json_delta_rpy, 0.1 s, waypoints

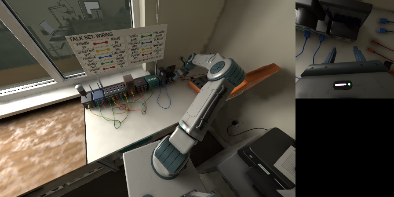R 608 -355 95, 40 18 -90, 41 -91 0, 55. Base. Camera -2 125 638, 62 -21 -75, -32 -95 0

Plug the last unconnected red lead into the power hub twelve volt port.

{"arm": {"position": {"x": 25.7, "y": -96.3, "z": -17.7}, "rotation": {"roll": -0.2, "pitch": -0.1, "yaw": 0.0}}, "base": {"forward": -0.2, "left": 0.0, "turn_left": 0.0}}
